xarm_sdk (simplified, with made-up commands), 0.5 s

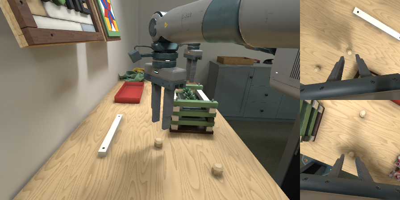R 440 -307 900, 1 0 -100, 26 -97 0, 40. L 619 198 888, 0 0 -100, 58 -82 0, 40. Base. Camera 644 652 1127, 2 -94 -35, -100 -3 3
right.set_servo_cartesian([440.3, -306.5, 900.4, -179.9, -0.3, 15.2])
right.set_gripper_position(267)
left.set_servo_cartesian([619.4, 197.7, 887.7, 179.8, 0.1, 35.2])
left.set_gripper_position(267)
base.move(0.0, 0.0, 0.0)

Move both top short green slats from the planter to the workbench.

right.set_servo_cartesian([487.2, -210.9, 963.2, -180.0, -0.3, 6.0])
left.set_servo_cartesian([585.4, 156.0, 960.7, 179.7, 0.0, 14.6])
